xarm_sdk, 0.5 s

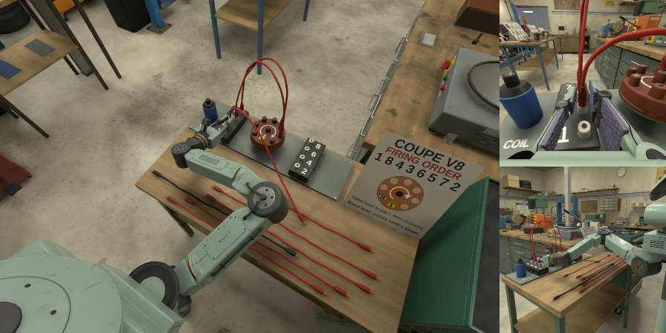R 825 212 102, 98 -6 -20, -7 -100 0, 21. Base. Camera 320 -214 851, 42 27 -86, 53 -85 -1
arm.set_servo_cartesian([824.8, 211.6, 102.1, -179.8, -78.5, -3.9])
arm.set_gripper_position(148)
base.move(0.0, 0.0, 0.0)

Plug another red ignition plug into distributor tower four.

arm.set_servo_cartesian([738.0, 192.1, 128.9, -180.8, -63.9, 0.2])
base.move(0.0, 0.1, 0.0)
